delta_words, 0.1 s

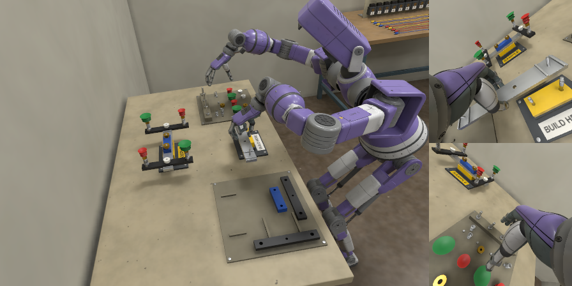R -33 674 1411, 0 100 0, -95 0 -31, 96, tips 15 -12 123, 21 106 124, 4 106 125, -13 107 122. L 47 704 971, 0 100 0, 99 0 14, 34, tips 15 -23 124, 23 -72 125, 7 -72 125, -10 -43 56. Base. Camera 825, -6 60 80, 100 9 0

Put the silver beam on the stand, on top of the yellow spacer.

R up 1 tipaway 0 L right 10 up 5 away 52 tipaway 0 close 15t502472491i499514497m499514495r500500500 B500500500
